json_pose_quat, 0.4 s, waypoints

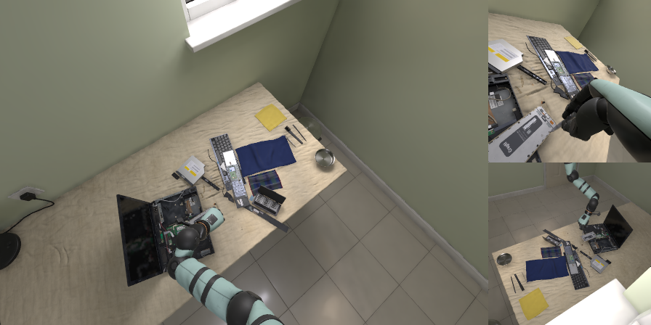R 408 24 879, 2 8 -100, 25 -96 -8, 0, tips 15 38 124, 21 54 125, 5 51 124, -12 43 55, -28 40 51. Base. Camera 246 -34 1777, 30 -22 -93, -59 -81 0
{"arm": {"position": [0.408, 0.024, 0.879], "rotation": [0.040, -0.991, -0.128, -0.018], "gripper": 0.000, "thumb": [0.015, 0.038, 0.124], "index": [0.021, 0.054, 0.125], "middle": [0.005, 0.051, 0.124], "ring": [-0.012, 0.043, 0.055], "little": [-0.028, 0.040, 0.051]}, "base": [0.000, 0.000, 0.000]}

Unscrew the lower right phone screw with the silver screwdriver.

{"arm": {"position": [0.408, 0.024, 0.877], "thumb": [0.017, 0.047, 0.121], "index": [0.020, 0.043, 0.121], "middle": [0.005, 0.050, 0.124], "ring": [-0.012, 0.042, 0.056], "little": [-0.027, 0.040, 0.051]}}
